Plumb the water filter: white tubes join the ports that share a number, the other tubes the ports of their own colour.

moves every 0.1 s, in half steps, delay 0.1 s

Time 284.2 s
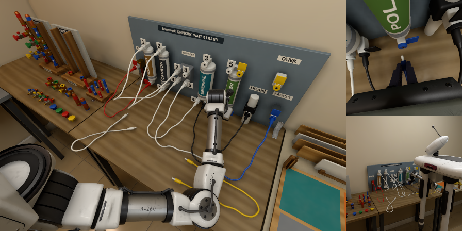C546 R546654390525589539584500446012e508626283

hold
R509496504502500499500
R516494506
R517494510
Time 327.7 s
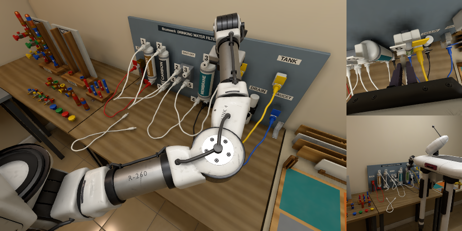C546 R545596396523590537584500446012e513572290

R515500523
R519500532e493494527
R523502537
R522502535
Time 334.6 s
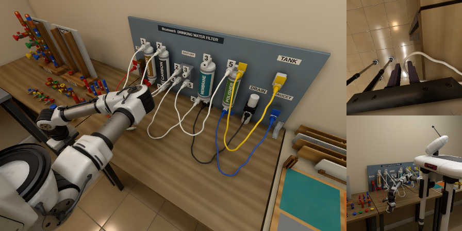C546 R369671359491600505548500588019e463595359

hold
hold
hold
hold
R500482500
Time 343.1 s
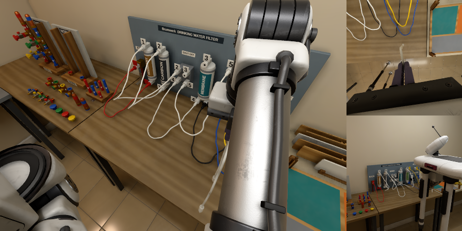C546 R524577305504599509591500458004e489554223

hold
hold
hold
hold
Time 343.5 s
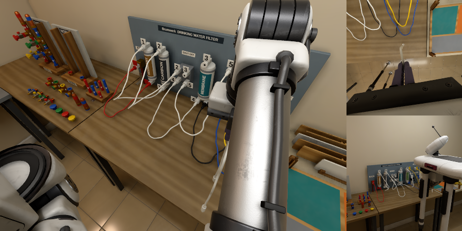C546 R524577305504599509591500458004e489554223

hold
hold
hold
hold
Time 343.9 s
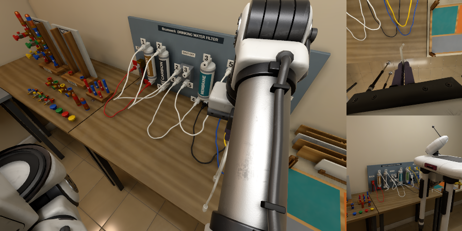C546 R524577305504599509591500458004e489554223

hold
hold
hold
hold
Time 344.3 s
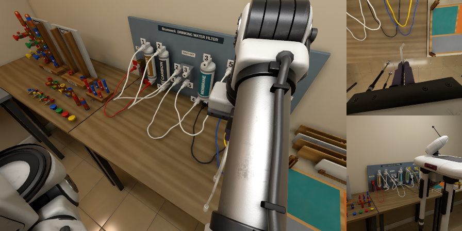C546 R524577305504599509591500458004e489554223

hold
hold
hold
R492526523497506503500
R479552545495510504500
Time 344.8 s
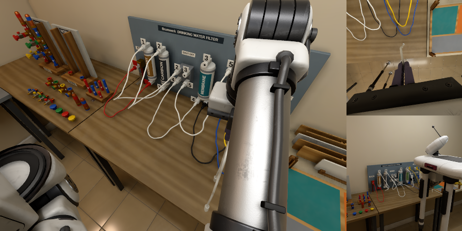C546 R524577305504599509591500458004e489554223

R455570562493510504500e523498529
R431572565494510502500e518494526
R410566564494508502500e517488531
R402558565495506504500e519486540
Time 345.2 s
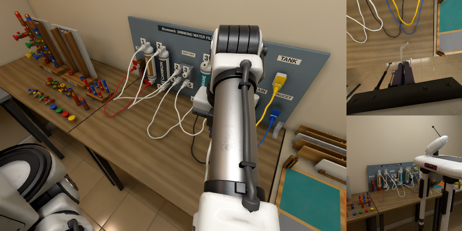C546 R516589316503600505588500452004e493554228

R400554565e537510552
R400556565497502503500e546520560
R399562563499502502500
R402566558499502502500e547528578
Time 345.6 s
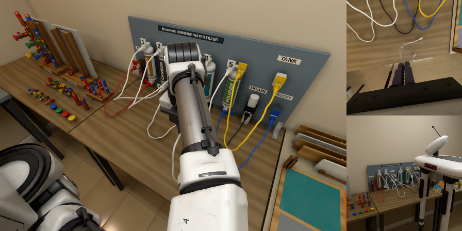C546 R496601328501600501586499449004e499555238

R406574557499500502500e548534582
R412582556e539526589
R418590550e527512590
R422594547e523512591
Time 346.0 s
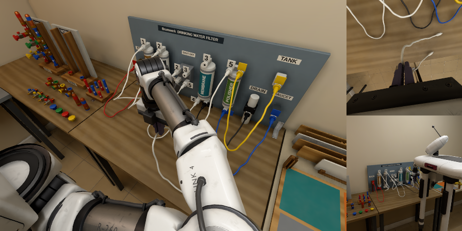C546 R477616340500600499586500449004e508559255

R427600543
R433604541
R438608538502498499500
R445612534
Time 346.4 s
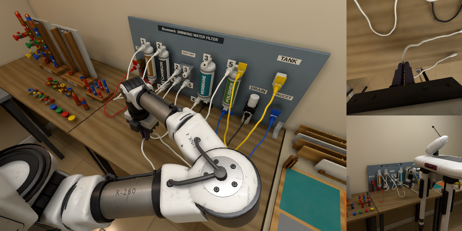C546 R462636349500600499586500449004e512563274

R454616527e507558585
R464612520501498502500e499558573
R477592513e501548548
R489566505
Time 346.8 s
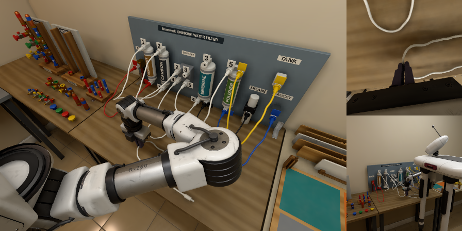C546 R452659354500600500587500450004e513574292

R497532503
R498512501
hold
hold
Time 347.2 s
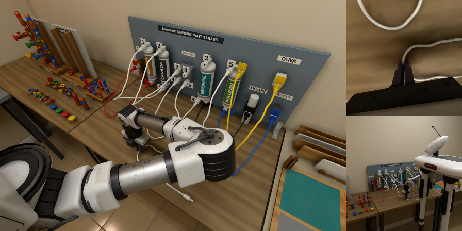C546 R451668355500600500587500450004e513580296

hold
R502498499500500500540
R502500499500500500540
R500500500500500500540
R500500500500500500540
R500500500499500498540
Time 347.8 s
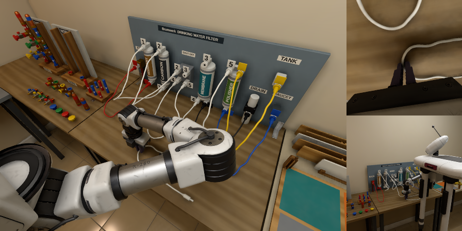C546 R451668355499600500587500450015e513580296

R500500500500500500528
R500500500500500500500
hold
R500500500
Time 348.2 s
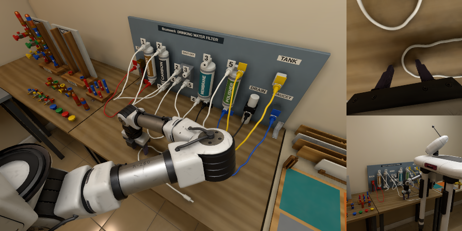C546 R451668355500600500587500450058e513580296

hold
R505500496
R514500492
R518478491
R511438495
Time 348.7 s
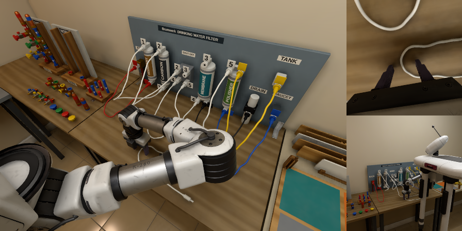C546 R452668354500600500587500450058e514580295

R512404499502506499500e495438466
R522388498503514497500
R548406495509530493500
R580446490513550488500
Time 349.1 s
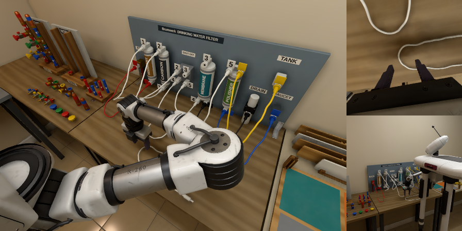C546 R455651354501600501585500447058e513569287

R603486484515564486500e493472415
R611504475514570484500
R609508466512570482500
R604508457509570481500e489486439
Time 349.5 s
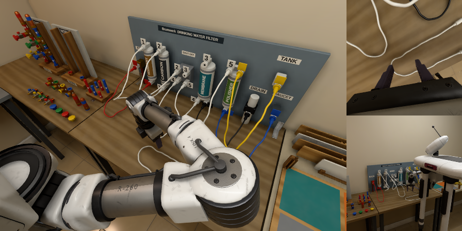C546 R474645351512599508557500418058e512563271

R602510449505570482500e494506440
R602508441503570482500e496526439
R600510435501568481500e494522448
R599506431498568478500e490500465
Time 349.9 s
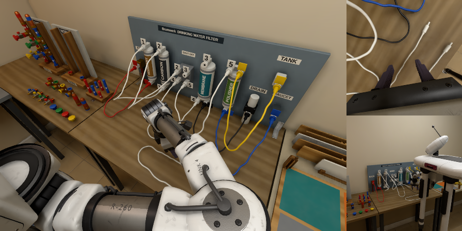C546 R494647341526596503512500401058e510564258

R593510433496566478500e492492479
R588516434494566479500e496496495
R570522447493558481500
R542528465494544487500
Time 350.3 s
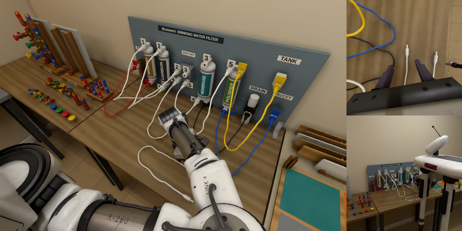C546 R514649328538592486466500406058e509564252

R519524484496526493500
R505514495499512496500
hold
R498500501500500500500
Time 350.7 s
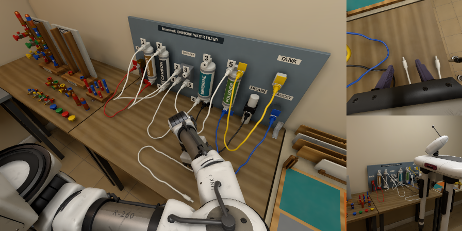C546 R520654323539589475446500416058e510567255

hold
hold
R501518502500498500467
R501538504500494500500
R501554504
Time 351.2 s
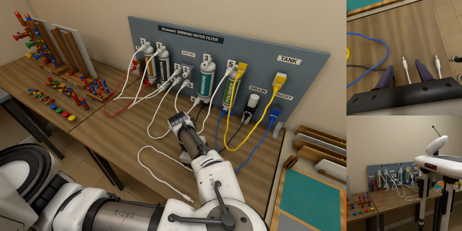C546 R520654323539589475446500416058e511568255

R501558502499496498500e510530514
R500550500e508524514
R500540500e506520513
R500522500
